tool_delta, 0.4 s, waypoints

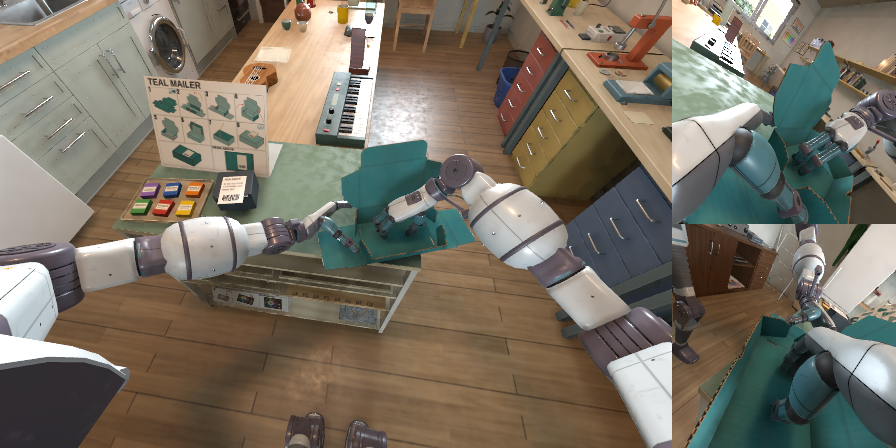R 186 680 447, -5 100 -1, -100 -5 -7, 54, tips 23 21 153, 30 95 155, 6 96 155. L 68 663 452, 92 32 -22, -23 0 -97, 119, tips 22 14 152, 35 -150 144, 6 -176 137. Base. Head 8 55. Camera 1505, 0 82 57, 100 0 0

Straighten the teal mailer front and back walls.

R498500511497499499501t490499499i500500500m500499500 L498497501500500500499t500500500i501492494m501495497 B500500500 E500499
